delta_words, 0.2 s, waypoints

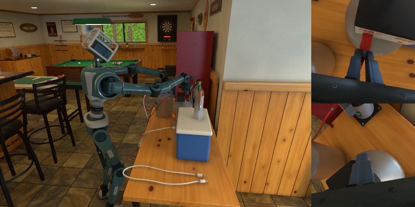R 268 510 1584, 23 81 54, 81 15 -56, 0. L 143 539 1594, 40 91 -7, -15 -1 -99, 10. Base. Camera 1605, 0 36 93, 100 1 0

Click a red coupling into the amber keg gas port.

R right 0 open 1 L left 2 up 1 tipaway 0 close 10 B500500500
